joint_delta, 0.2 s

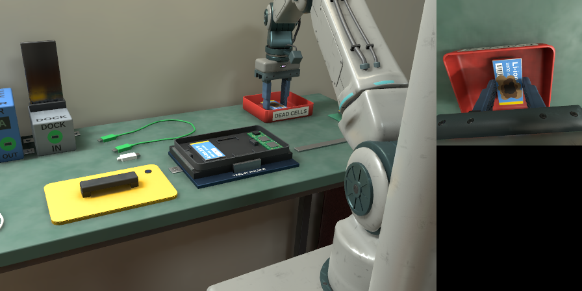R joints 16 50 -8 65 7 66 -23, 669 -226 29, 1 0 -100, 2 100 0, 43. Torso joints 392. Base. Camera -265 424 409, 81 -42 -41, -45 -89 1

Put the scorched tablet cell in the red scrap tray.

R500506501507501486499494 B500500500
